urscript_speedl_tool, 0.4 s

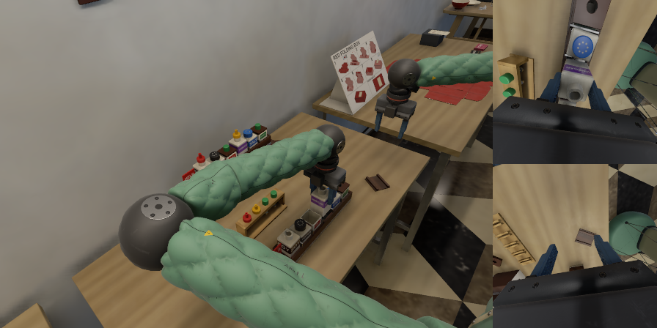R 441 625 875, 0 100 0, 74 0 -67, 70. L 171 686 644, 0 100 0, 73 0 -68, 48. Camera 807, -6 64 77, 100 9 0

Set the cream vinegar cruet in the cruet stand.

speedl(in_tool([0.000, 0.000, 0.000, 0.00, 0.00, 0.00]), a=5) # right
rq_move(92) # right
speedl(in_tool([0.001, 0.001, 0.022, 0.00, 0.00, 0.00]), a=5) # left
rq_move(166) # left
